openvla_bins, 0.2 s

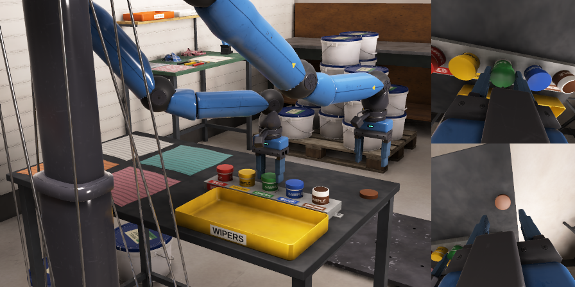R 454 47 1563, 3 95 30, 80 15 -58, 66. L 161 96 1582, 3 95 30, 80 16 -58, 51. Base. Camera 1485, -3 -95 -30

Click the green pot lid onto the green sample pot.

128 128 128 128 128 128 180 128 131 129 128 128 128 113 128 128 128
